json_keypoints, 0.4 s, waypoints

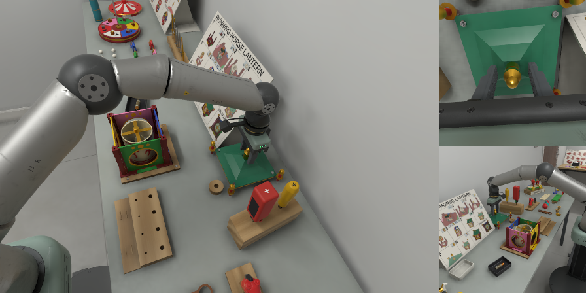R 192 -640 72, 0 0 -100, 100 0 0, 45. Base. Camera -187 -355 684, 55 -27 -79, -35 -93 8
{"arm": {"points": [191.3, -640.5, 192.5, 159.0, -640.4, 72.4, 224.1, -640.5, 72.5]}, "base": [0.0, 0.0, 0.000]}

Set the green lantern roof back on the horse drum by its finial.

{"arm": {"points": [191.9, -640.1, 192.9, 181.4, -640.3, 72.9, 201.8, -640.3, 72.9]}, "base": [-0.7, 0.0, 0.000]}
